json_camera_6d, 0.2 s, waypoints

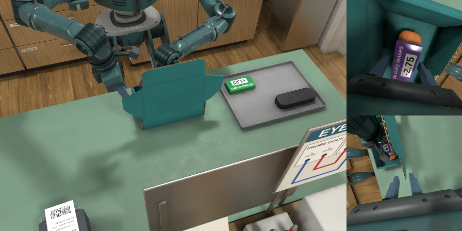R -145 -74 944, 25 52 82, 30 76 -57, 27. L -21 -53 1156, -1 61 79, -32 -75 58, 75. Base. Camera 926, 0 -61 -79
{"right": {"position": [-0.145, -0.074, 0.944], "rotation": [0.920, -0.392, -0.032, 0.304, 0.760, -0.574], "gripper": 0.027}, "left": {"position": [-0.021, -0.053, 1.156], "rotation": [-0.949, 0.247, -0.196, -0.315, -0.753, 0.578], "gripper": 0.075}, "base": [0.000, 0.000, 0.000]}

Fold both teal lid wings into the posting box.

{"right": {"position": [-0.145, -0.074, 0.944], "rotation": [0.920, -0.392, -0.032, 0.304, 0.760, -0.574], "gripper": 0.027}, "left": {"position": [-0.020, -0.077, 1.127], "rotation": [-0.949, 0.246, -0.196, -0.315, -0.753, 0.578], "gripper": 0.047}, "base": [0.000, 0.000, 0.000]}
